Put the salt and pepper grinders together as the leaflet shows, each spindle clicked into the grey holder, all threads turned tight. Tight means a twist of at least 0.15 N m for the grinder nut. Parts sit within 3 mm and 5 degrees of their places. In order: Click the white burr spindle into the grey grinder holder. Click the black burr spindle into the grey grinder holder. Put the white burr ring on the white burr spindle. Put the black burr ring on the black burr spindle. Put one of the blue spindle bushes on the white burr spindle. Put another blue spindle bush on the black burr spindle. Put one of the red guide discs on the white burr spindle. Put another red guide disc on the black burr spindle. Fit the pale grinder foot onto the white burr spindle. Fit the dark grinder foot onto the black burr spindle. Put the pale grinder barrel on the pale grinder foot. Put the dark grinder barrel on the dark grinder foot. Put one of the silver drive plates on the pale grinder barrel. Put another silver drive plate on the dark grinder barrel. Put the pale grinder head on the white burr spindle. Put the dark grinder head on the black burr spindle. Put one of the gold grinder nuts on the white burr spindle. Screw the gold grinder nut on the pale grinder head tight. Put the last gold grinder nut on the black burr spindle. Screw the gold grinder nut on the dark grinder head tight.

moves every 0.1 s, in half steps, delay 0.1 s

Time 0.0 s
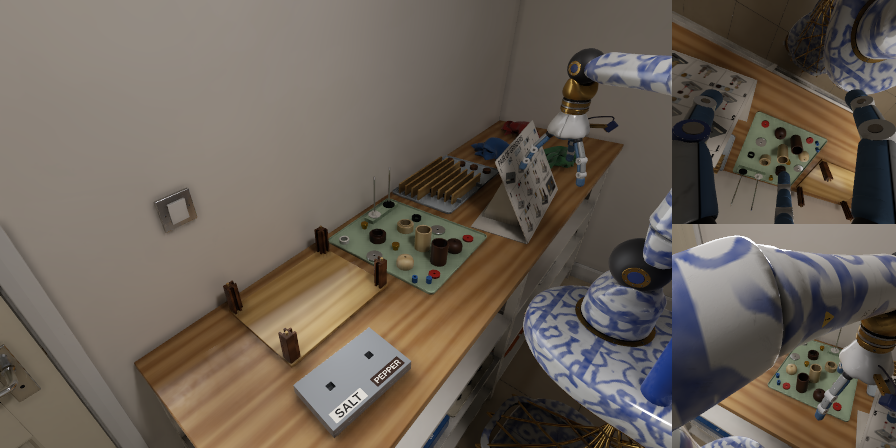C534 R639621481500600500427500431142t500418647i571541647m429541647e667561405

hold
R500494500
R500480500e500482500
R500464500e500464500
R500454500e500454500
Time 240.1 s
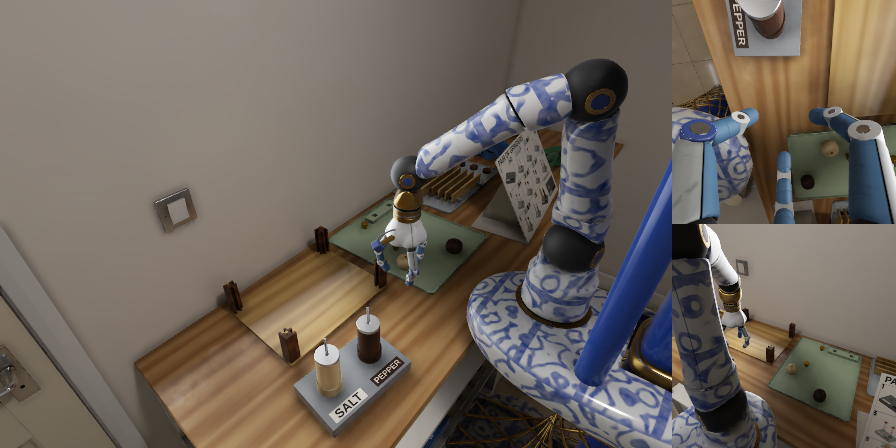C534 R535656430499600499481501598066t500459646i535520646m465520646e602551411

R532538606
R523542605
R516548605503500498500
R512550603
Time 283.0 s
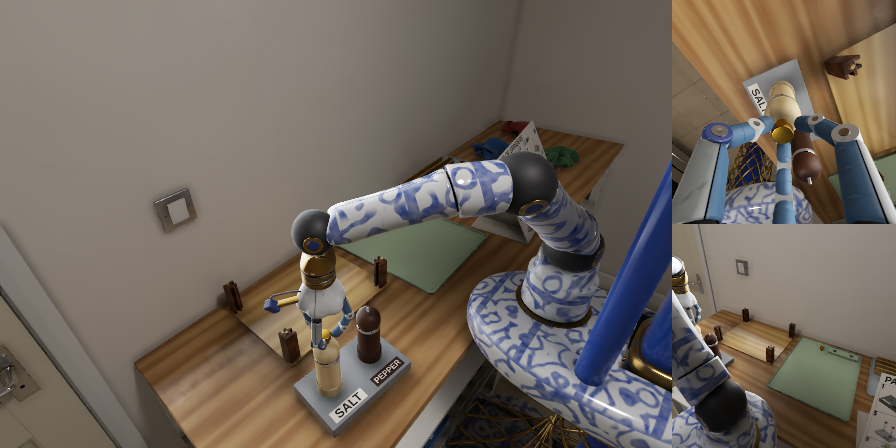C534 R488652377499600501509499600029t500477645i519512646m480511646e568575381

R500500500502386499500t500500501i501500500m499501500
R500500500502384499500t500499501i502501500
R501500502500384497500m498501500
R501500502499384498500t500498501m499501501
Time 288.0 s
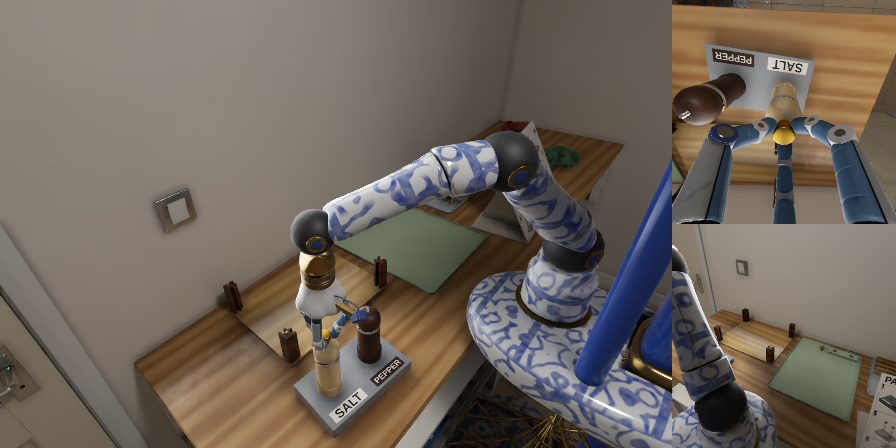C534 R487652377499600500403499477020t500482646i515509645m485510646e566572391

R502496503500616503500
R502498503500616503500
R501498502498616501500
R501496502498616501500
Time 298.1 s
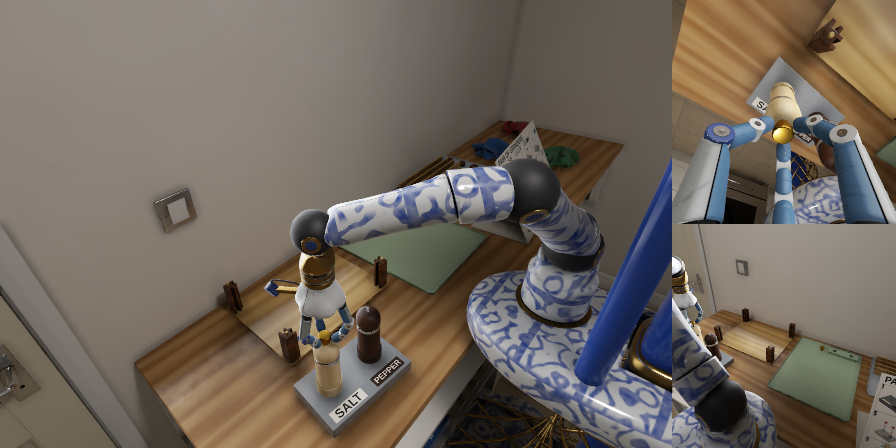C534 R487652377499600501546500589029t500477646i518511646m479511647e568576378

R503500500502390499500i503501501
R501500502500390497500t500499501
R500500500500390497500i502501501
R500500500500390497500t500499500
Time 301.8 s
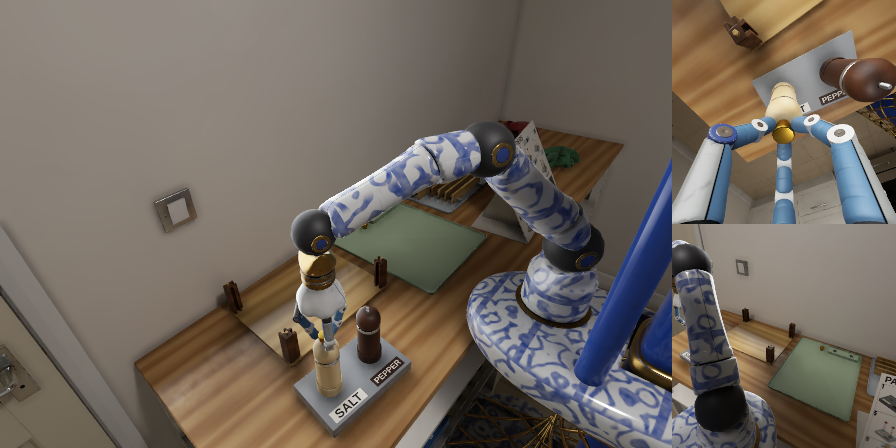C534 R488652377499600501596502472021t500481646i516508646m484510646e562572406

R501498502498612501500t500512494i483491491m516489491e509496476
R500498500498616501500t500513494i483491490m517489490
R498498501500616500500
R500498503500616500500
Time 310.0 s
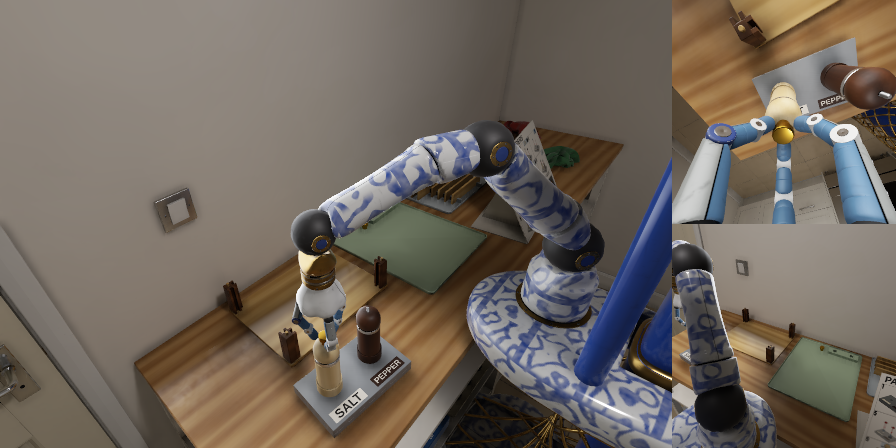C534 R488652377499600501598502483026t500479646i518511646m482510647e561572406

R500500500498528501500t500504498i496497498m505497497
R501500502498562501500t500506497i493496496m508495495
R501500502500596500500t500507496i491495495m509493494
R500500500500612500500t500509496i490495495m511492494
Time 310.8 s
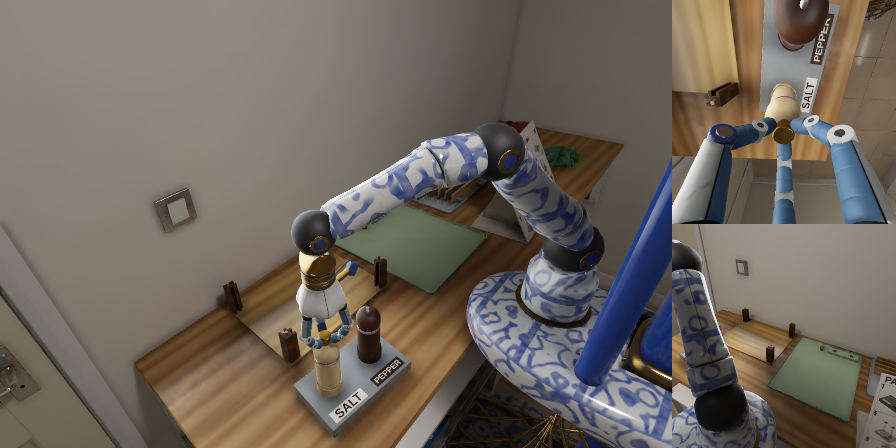C534 R488652377499600501523501403020t500482646i515509645m484510646e563571401

R500498503500616500500
R501498502500616500500
R501498502500616500500
R501498504500616503500
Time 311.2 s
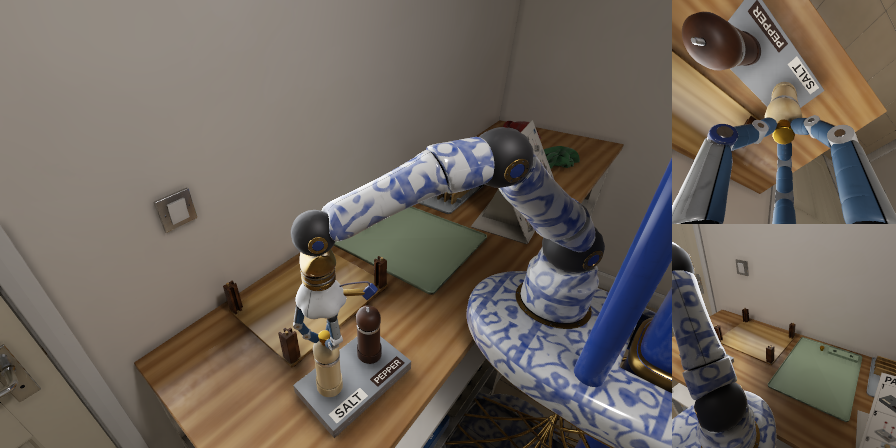C534 R488652377499600501443500418020t500482645i515509645m485510646e565571396

R501498504500616503500
R502498503498618501500
R501498502500618500500
R501498502500616500500t500512494i484491491m515487490e506506471
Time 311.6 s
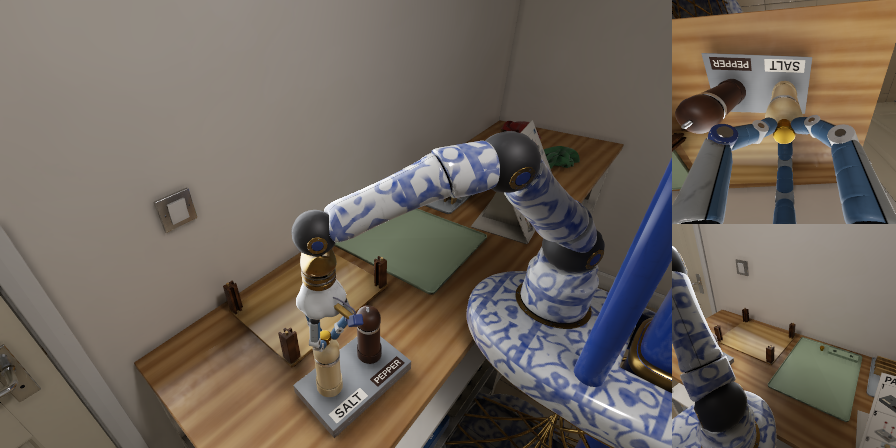C534 R488652377499600501400499498020t500482645i516509645m485510646e566572391

R502498503498616501500
R502498503498616501500
R502498503498616501500
R501498502501616502500
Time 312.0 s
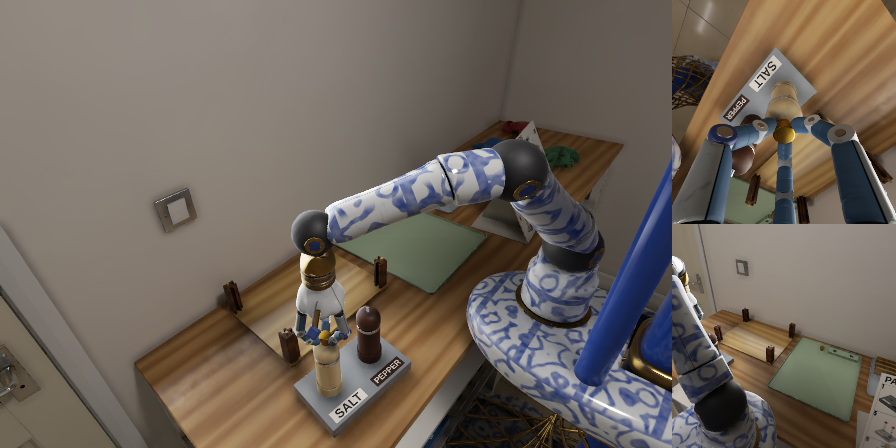C534 R488652377499600500424499565020t500482645i516508645m485510646e567573387

R501496502501616502500
R501496502500616503500e506510471
R501498502498610501500
R501496502498580501500i484493492
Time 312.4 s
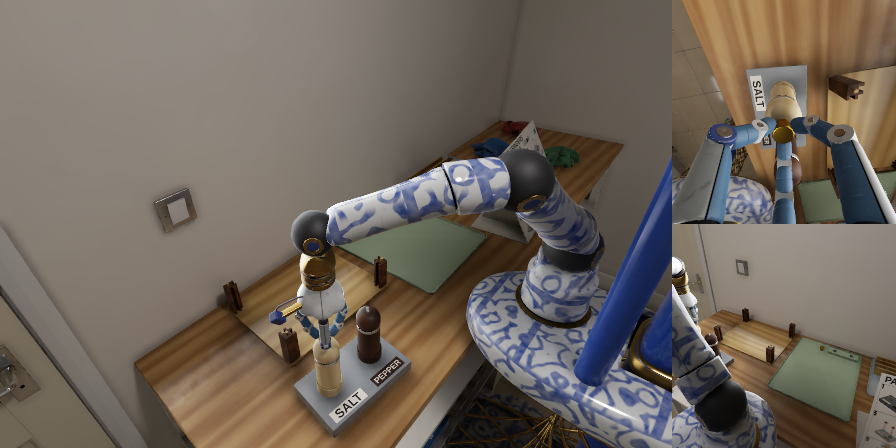C534 R488653377499600501498499600020t500481646i515508645m485509646e567574382

R501496502500546500500
R501496502501520502500t500511495i487495493m512489492
Rt500510496i489496495m510490494
Rt500509496i490496495m509491494
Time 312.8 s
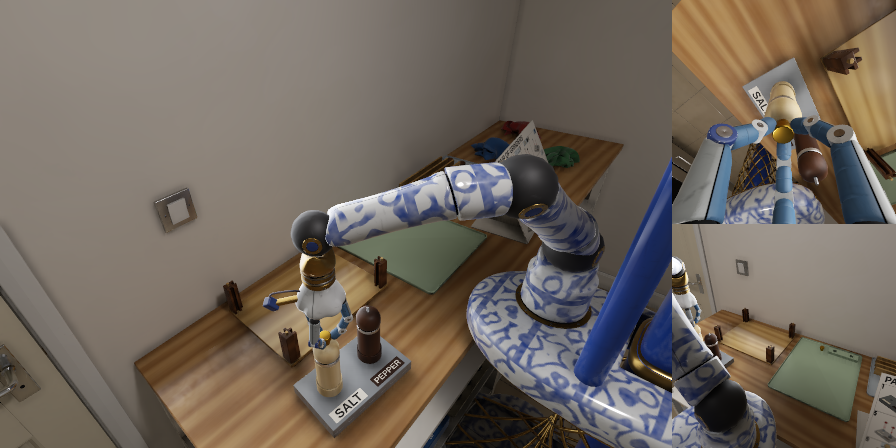C534 R488652377498600501528500596020t500481646i515509645m484509646e568575379

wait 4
R501496502
hold
hold
R501496502500496500500t500505498i496497498m505496497
R501496502500490500500t500501500i500500501m501500500
R501496502500482500500t500499500i501501500m499501500
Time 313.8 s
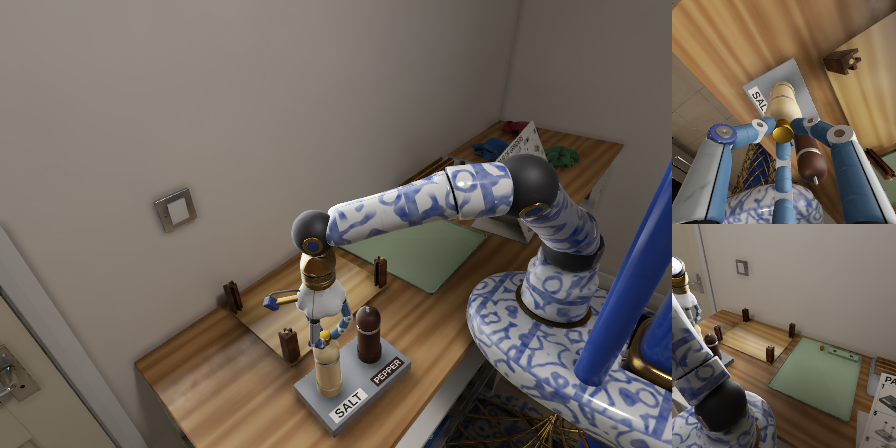C534 R488652377498600501526500597021t500480646i515509645m483508646e568575379

R503498500500470500500t500499500i502501500m499501500
R501498502502440499500t500498499i502501499m498501499
R501500502502410499500t500498500i503501500m497502500
R501500502500394497500t500497500
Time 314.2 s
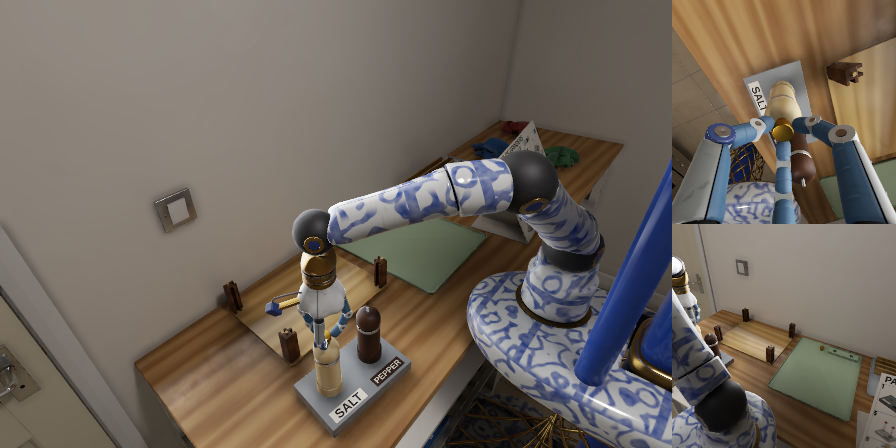C534 R488652377498600501502499600025t500478646i517510646m482509646e568574381

R502500499500390497500t500498500
R500498500502388499500t500499500i502501500m498501500e498494517
R500498500502388499500i502501500m499501500
R500500500502390499500i502501500m499501500
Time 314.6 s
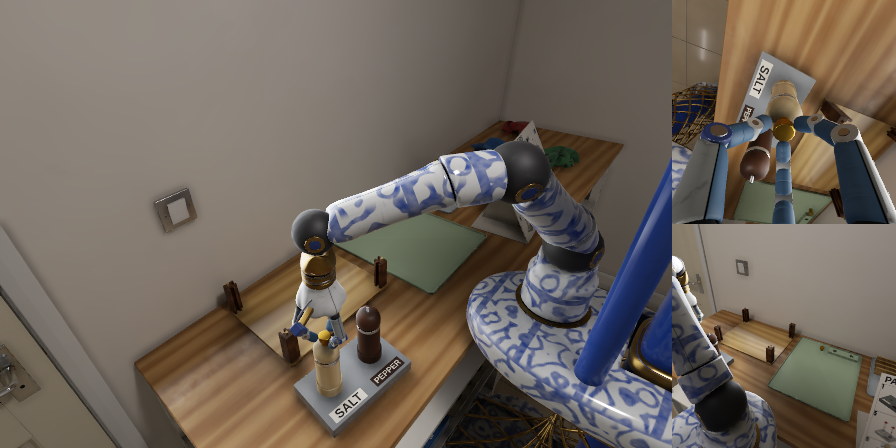C534 R488652377498600501424498565031t500476646i519511646m479511646e567572386

R500500500500390497500
R503500500500388497500t500499500i502501500m499501500
R500500500499390498500
R500500500500390500500
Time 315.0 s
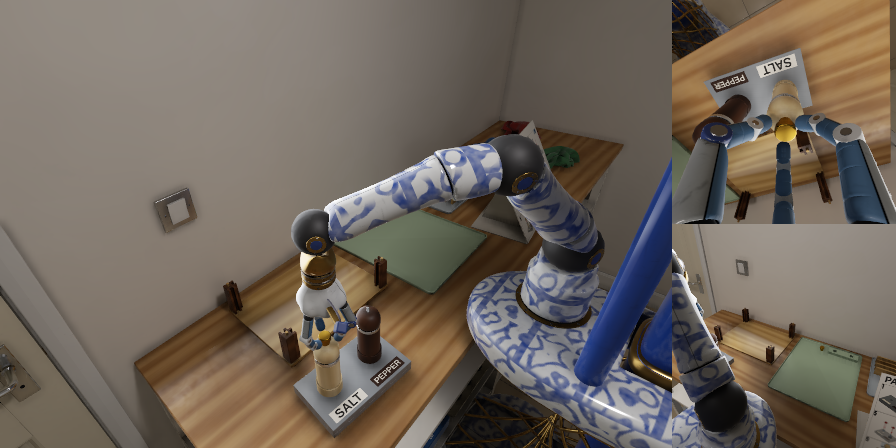C534 R488652377499600501400499500033t500476646i521512646m479512646e566572390

R500500500502390499500i500500501e496498515
R500500500502388499500
R500500500502388499500
R501498502502390499500
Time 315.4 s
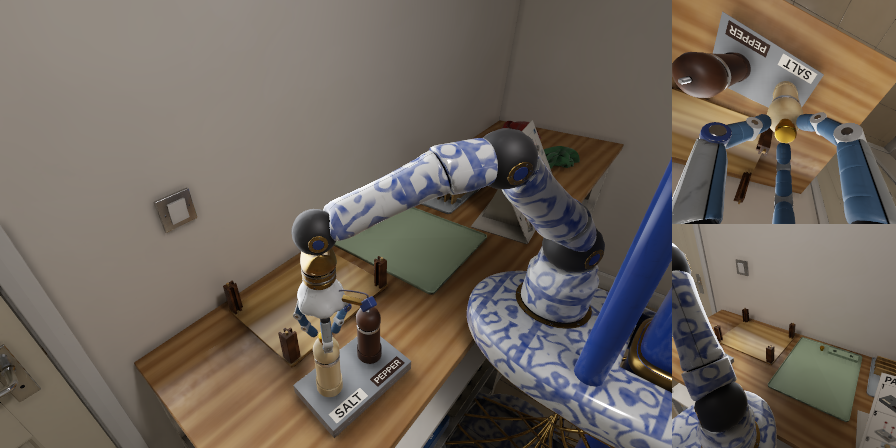C534 R488652377499600501430500428034t500475646i522513647m478512646e565571394

R501498502502398499500
R500500500499434498500
hold
R500500500500496500500
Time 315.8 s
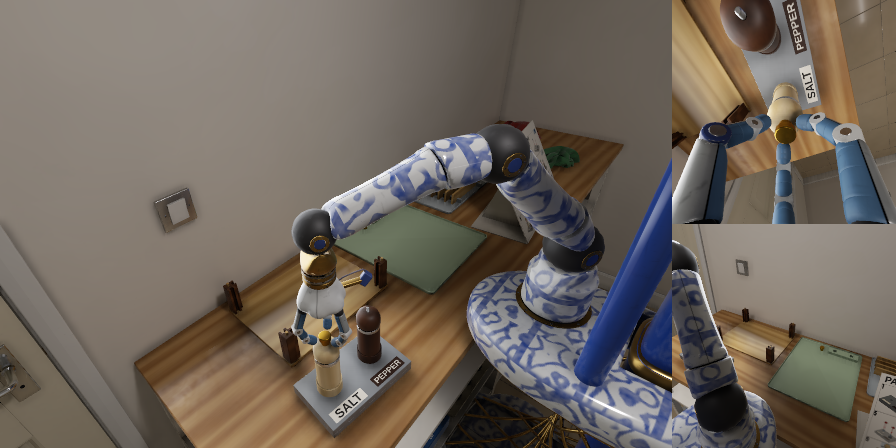C534 R488652377499600501492500400034t500475646i521512647m478512646e564571399

hold
Rt500502501i497498500m502499501
R500498500500504500500t500504501i495497500m504498501
R500498500500508500500t500505500m504498500
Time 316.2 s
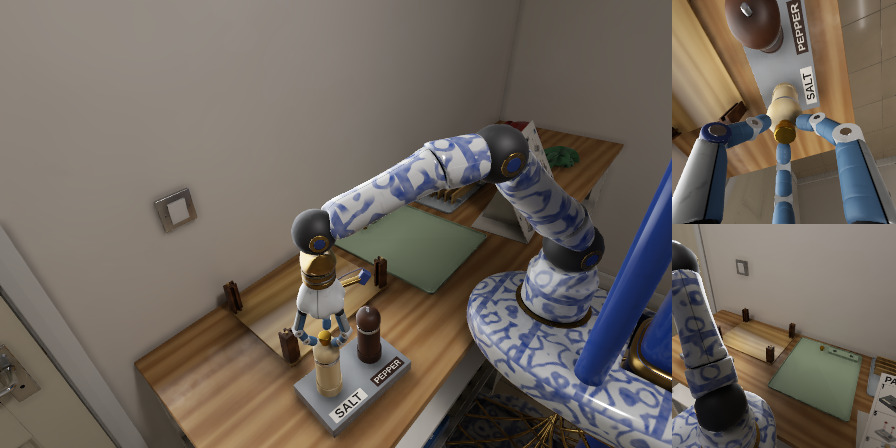C534 R488652377499600501492501400034t500475646i521512647m478512646e564571399

R500500500500510500500t500506500i495497500m505497500
R500500500500512500500t500504498i496498498m505498498
R500500500500518500500t500511495i486492492m514492493
R501500502500530500500t500516492i479488487m521488487
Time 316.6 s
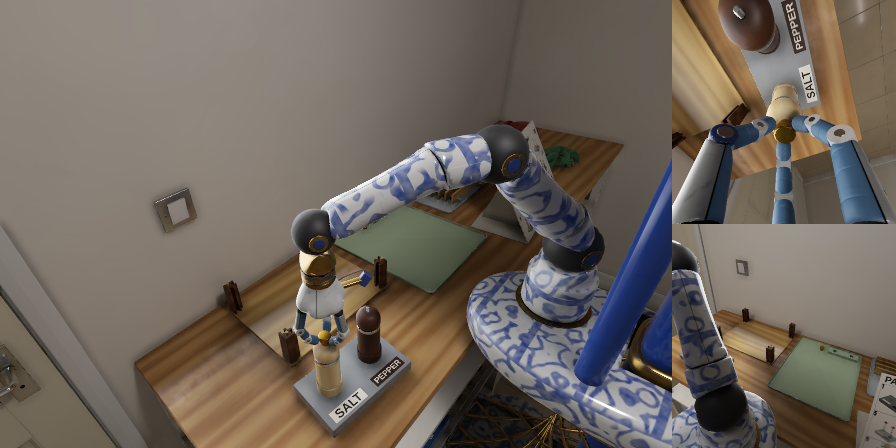C534 R488652377499600501486501401023t500481647i517509647m482510647e564571398

R501500502498562501500t500518491i475487484m524486484
R501498502498594501500t500521488i471485479m528483479e508500477
R501498502500612500500i470485479m528482479
R500498500500612500500
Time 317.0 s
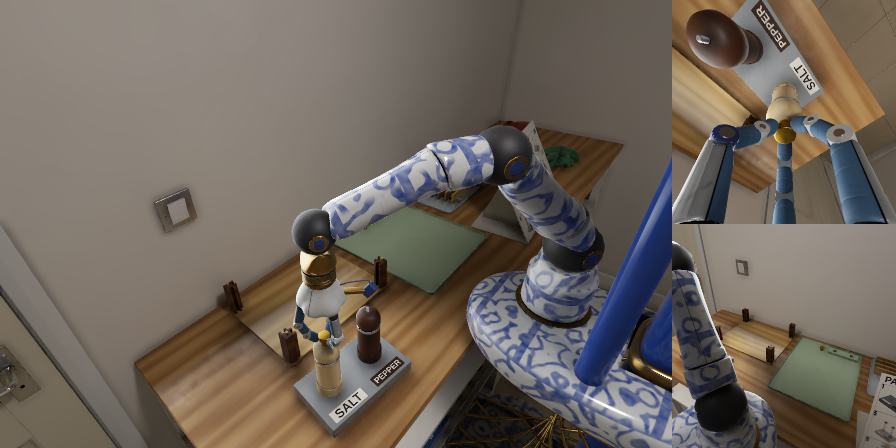C534 R488652377499600500446500416019t500485645i516508646m484510646e565571396

R500498503500596503500t500519489i470486479m527482480
R500498503500580503500
R500498503500570500500
R500498503500568500500
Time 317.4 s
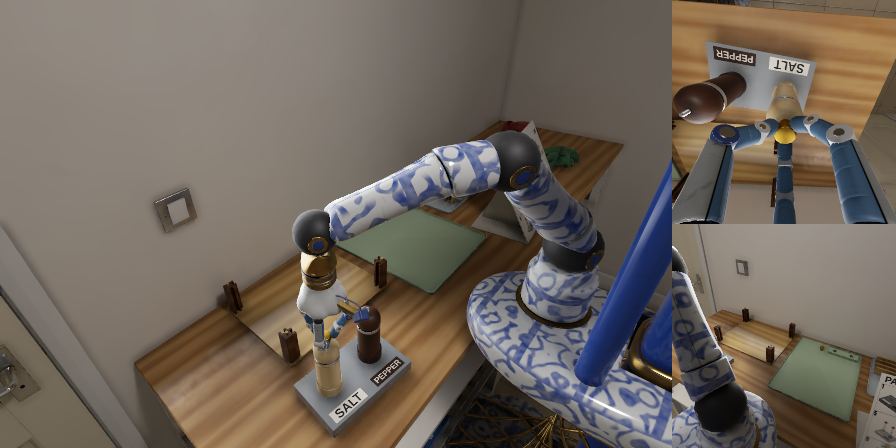C534 R488652377499600501403499476019t500484645i516507646m485510646e566572391

R500498503501568502500
R500498503500568503500
R500498503498568501500i469489480m525481481
R501498504498568501500
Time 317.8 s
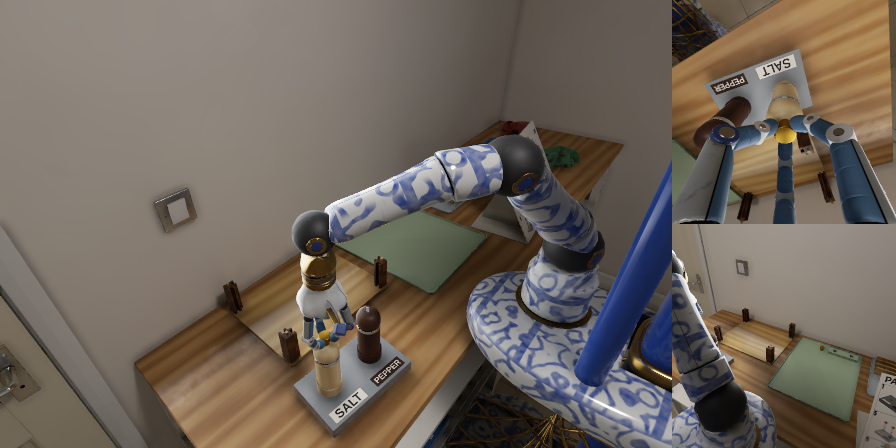C534 R488652377499600501403498525019t500484645i517506646m486510645e566572389

R500498503500568500500
R500498503501568502500e504506479
R498498504501568502500i468490479m524481481
R501498504501570502500
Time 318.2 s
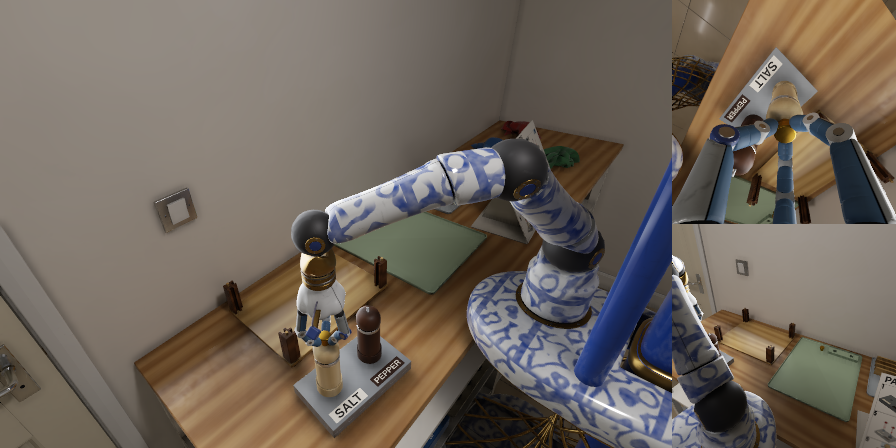C534 R488652377499600501422499563019t500484645i517506646m486510645e567573386

R499498506498570501500i467491479
R499498506498566501500
R499496506501550502500
R499496506501534502500i466493479m523480481
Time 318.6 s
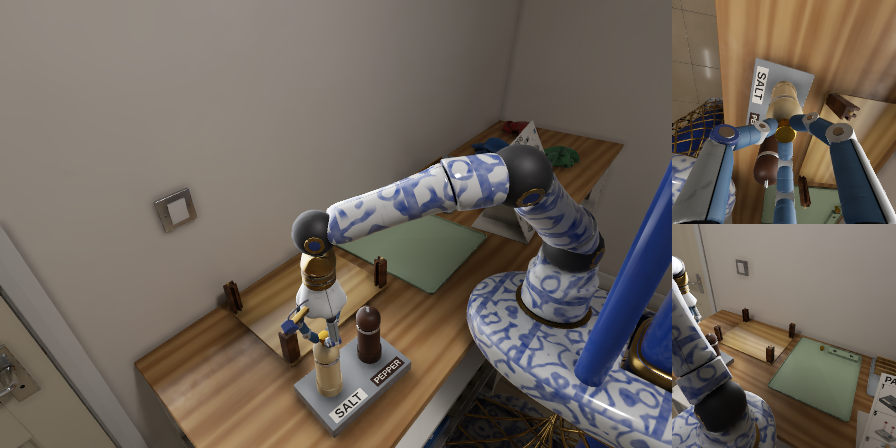C534 R488652377499600500460500592019t500484645i517506646m486510645e567574384

R499498506500526500500
R501500502500496500500
hold
hold
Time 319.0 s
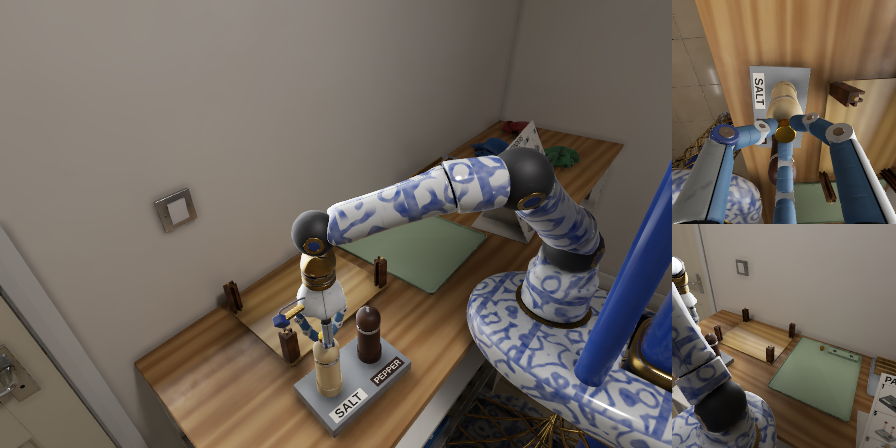C534 R488652376498600500472499596019t500484645i517507646m485509645e568574383

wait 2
Rt501516491i472492483m520485486
Rt500506497i489497495m508493496
Rt500499500i500501500m499500500
Rt500499500i501501500m499500500
Rt500499500i501502500m498501500
Rt500499500i501502500m498501500
Rt500495500i503504500m495502500
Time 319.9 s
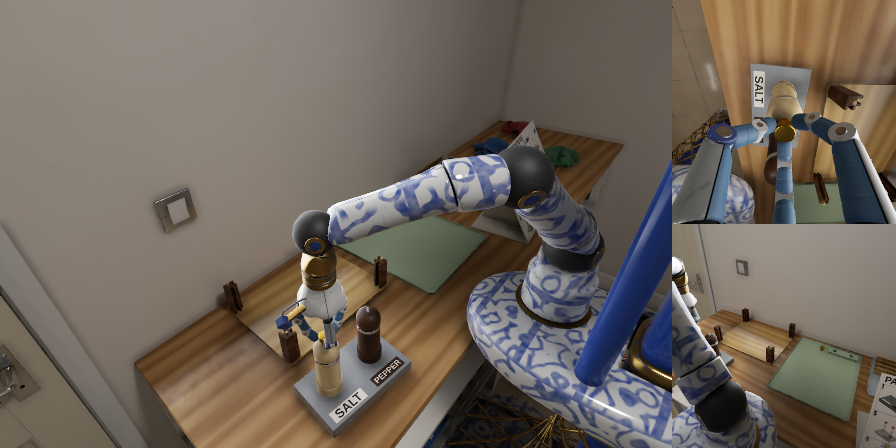C534 R488652377498600500471499596024t500481646i520507646m483510646e568574383

Rt500491500i506506500m494503500
Rt500490501i505505500m494503501
R500498500t500494501
Rt500498501
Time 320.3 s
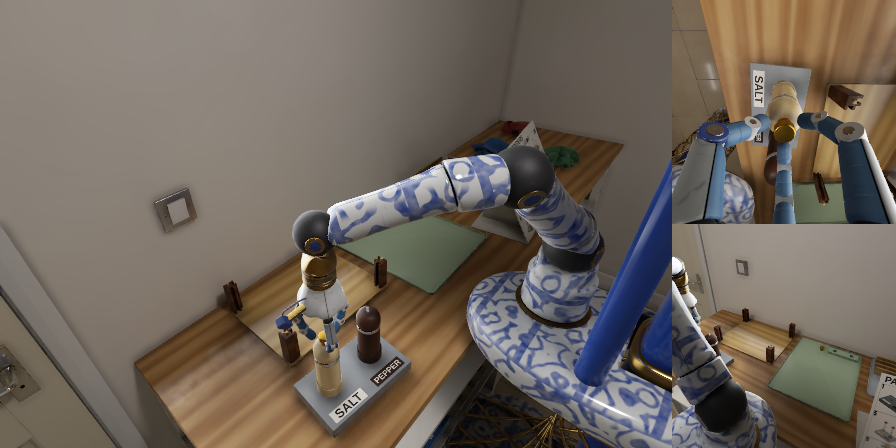C534 R488652377499600501471499596040t500471646i525513646m477514647e568574383

Ri500501500
hold
Rm499500500
hold
hold
hold
R500500500
R499502498
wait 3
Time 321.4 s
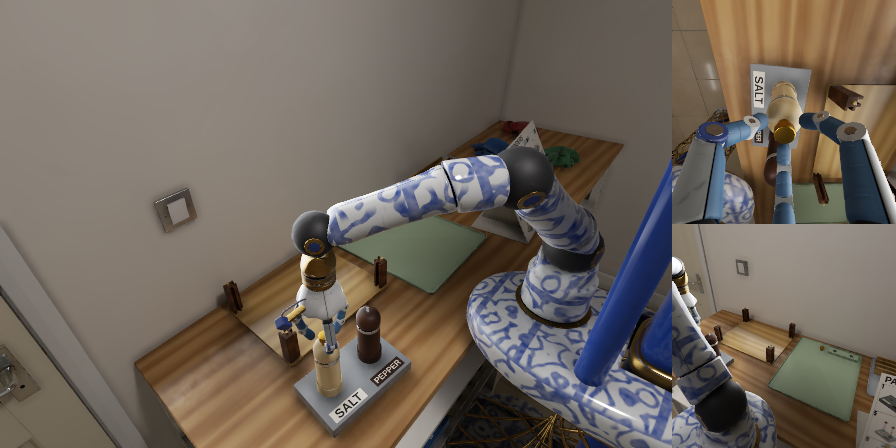C534 R488653376499600501471499596041t500471647i525514646m476514647e567574383

R502466509t500502499i498499499m502499499
R503438520500498500500t500507498i492496497m509495497
R511450554500490500500t500503499i497499499m503498499
R516486588500484500500t500507498i491495497m510495497
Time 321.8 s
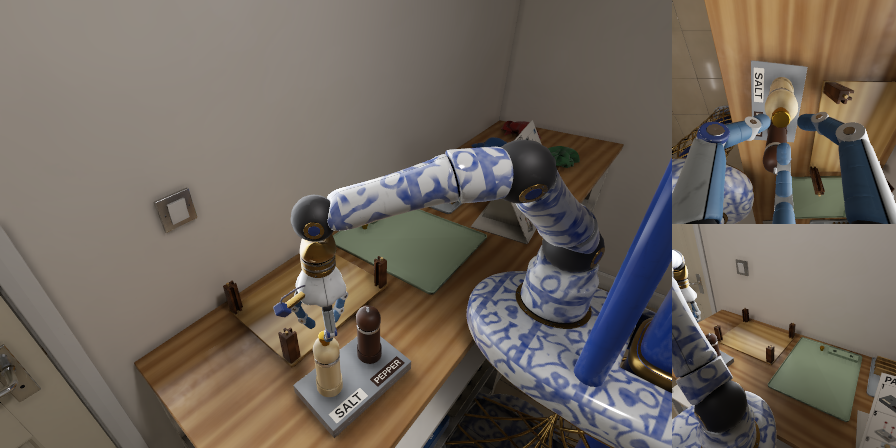C534 R489644382498600501468499595031t500476645i520512645m481511645e569571386

R517506607499482498500t500498501i503502502m496502502
R518512611500480497500
R520514610502480499500
R520514610502480499500
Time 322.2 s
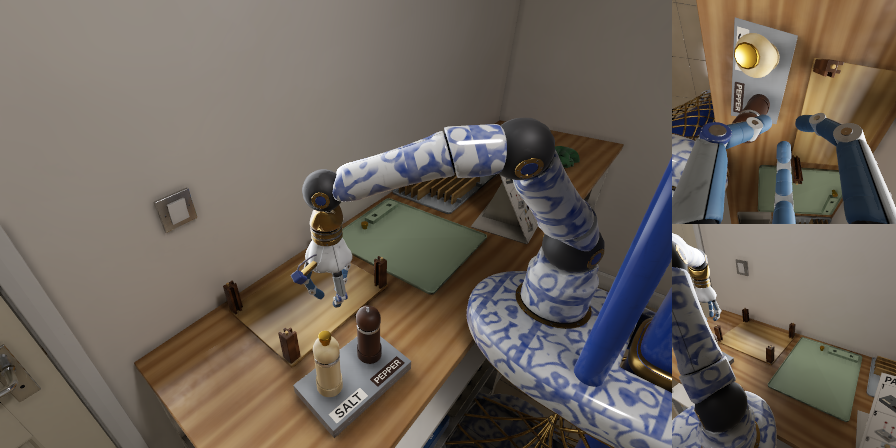C534 R492646401499600500456500590034t500475646i521513646m479512646e571567394

R520514610500482500500m499501500e499492536
R518516608500482500500
R518516608502480499500
R518516608502480499500
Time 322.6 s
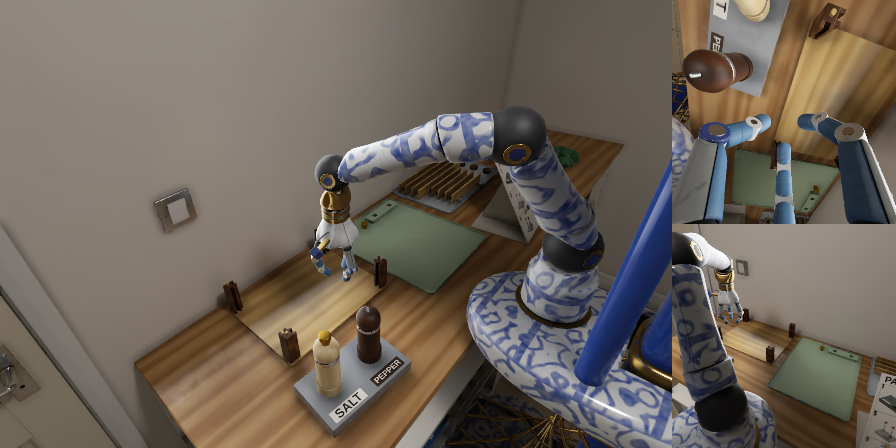C534 R496650424499600500445500583037t500474646i523513647m477513647e571565402

R518520608502480499500
R520522607500482500500
R520524607500482500500
R519526606500480500500
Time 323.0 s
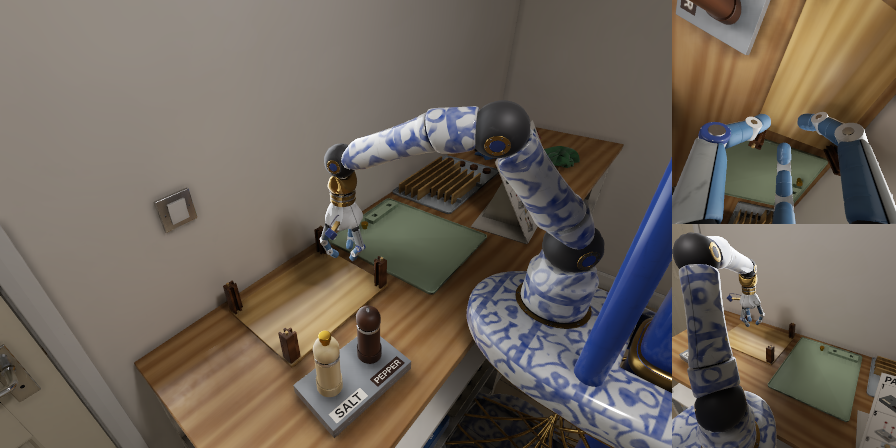C534 R500654450499600500432500573037t500474646i523513647m477513647e568566414

R519530606502480499500
R519530606503480500500
R518532604501480502500
R518534604500480500500e478532554
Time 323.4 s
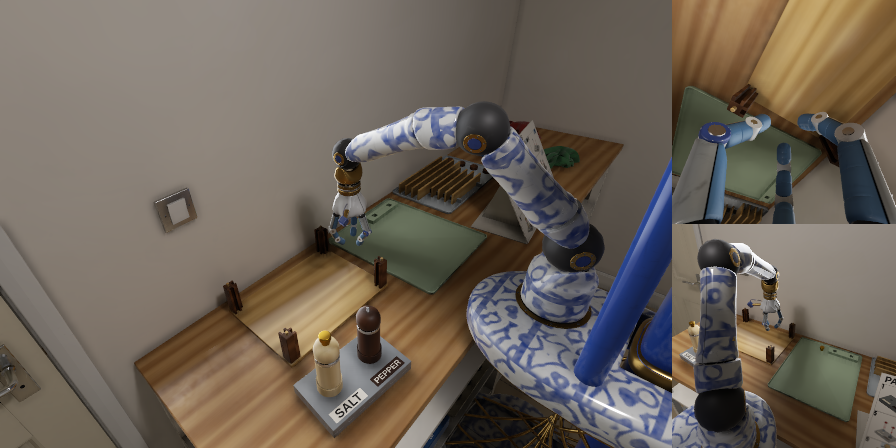C534 R503660469499600500423499564037t500474646i523513647m477513647e565569423

R518538604500482500500
R518540601502482499500
R518540601503480500500
R518542601501480502500
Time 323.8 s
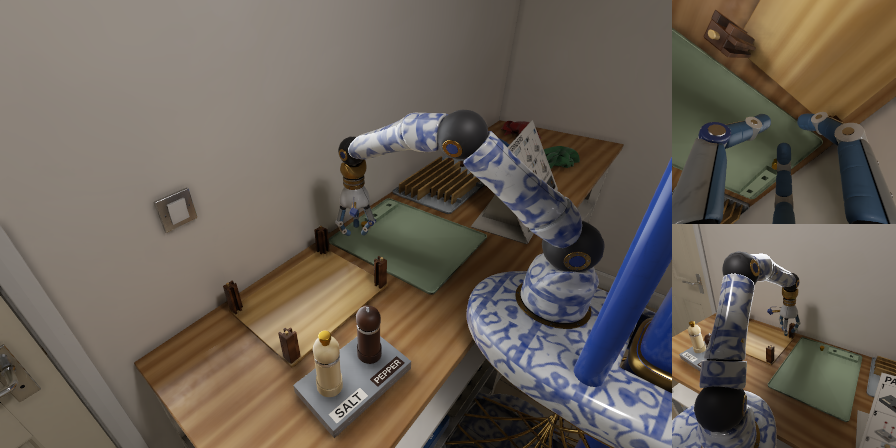C534 R506668490500600500415500553037t500474646i523513647m477513647e560577435

R518542601500480500500
R518542601500482500500
R518544601501482502500
R517544600501480502500
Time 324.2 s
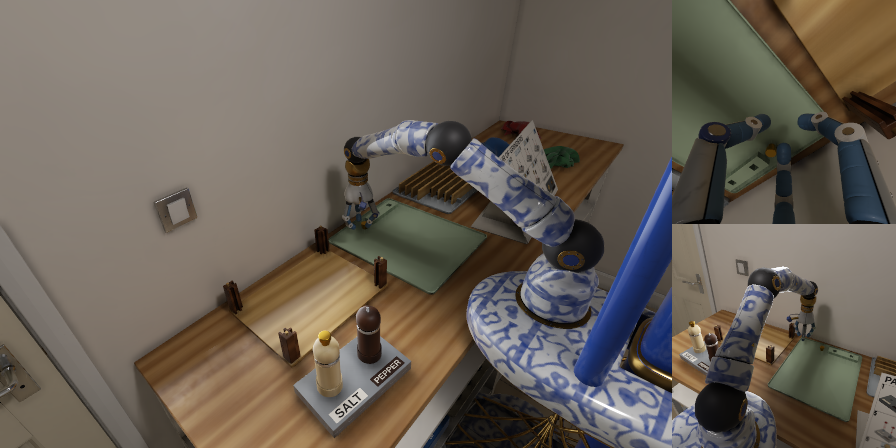C534 R510677512500600500408501540037t500474646i523513647m477513647e558588451

R518542598501480502500
R516540595501482502500
R514534582501484502500
R511528564501488502500
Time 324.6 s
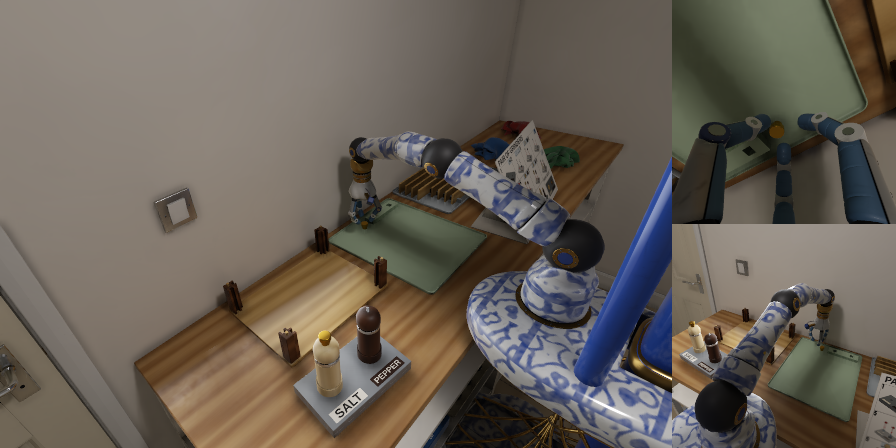C534 R513685532500600500404500527037t500474646i523513647m477513647e560604467

R505516536
R502506513502498499500
hold
hold
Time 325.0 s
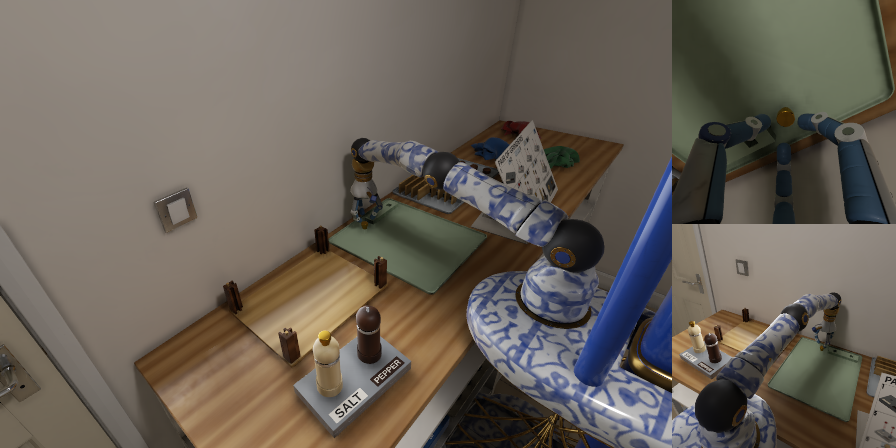C534 R515688539501600500403501523037t500474646i523513647m477513647e563616474

hold
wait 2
R497520500500500503500
R497540500
R499544498
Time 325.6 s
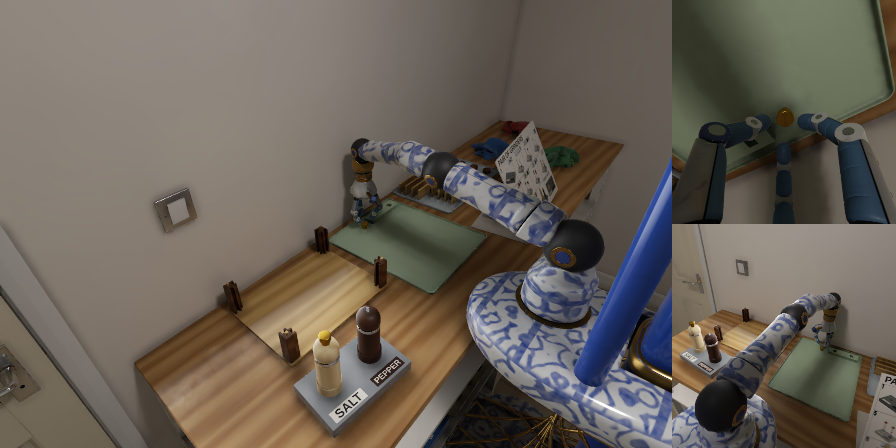C534 R514690539500600500403500523037t500474646i523513647m477513647e562617474

R499534498
R499518498
R500508500
hold
